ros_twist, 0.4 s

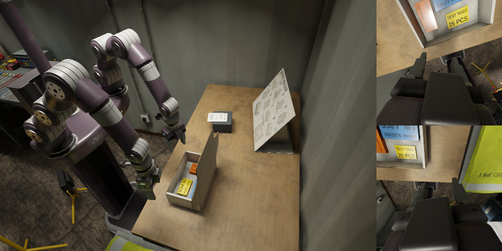R 437 -186 212, 0 -1 -100, 23 -97 1, 62. L 430 55 196, -2 -1 -100, -51 -86 2, 62. Base. Camera 803 -521 928, -34 66 -67, 93 35 -13

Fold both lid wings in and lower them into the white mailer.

right_twist: {linear: {x: 0.007, y: 0.007, z: 0.000}, angular: {x: 0.02, y: 0.01, z: 0.02}}
right_gripper: {position: 0.062}
left_twist: {linear: {x: 0.018, y: 0.205, z: 0.025}, angular: {x: 0.01, y: -0.03, z: 0.46}}
left_gripper: {position: 0.062}
cmd_vel: {linear: {x: 0.000, y: 0.000}, angular: {z: 0.000}}
